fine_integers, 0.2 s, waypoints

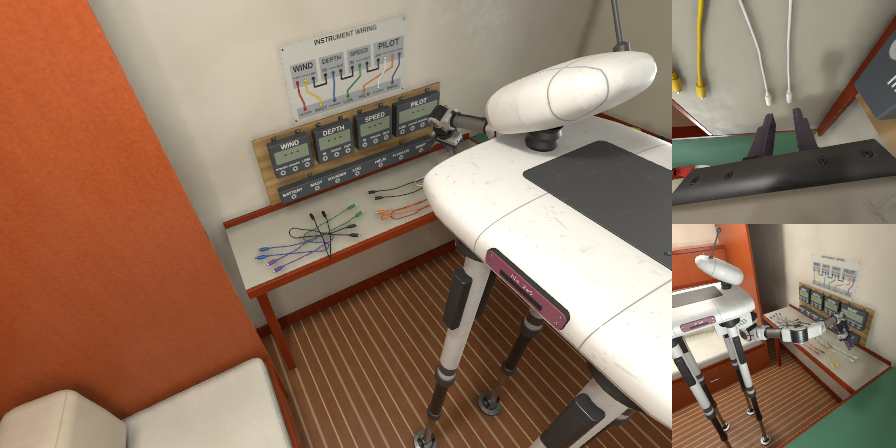R 793 -366 886, 13 -48 -87, 96 27 -1, 25. Base. Camera -188 524 1705, 69 -24 -68, -42 -90 -11
79291,-36641,88587,16265,21515,-4457,2539,0,0,0

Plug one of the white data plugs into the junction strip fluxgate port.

81054,-37689,85714,17548,20622,-4851,2539,-6,-1,0
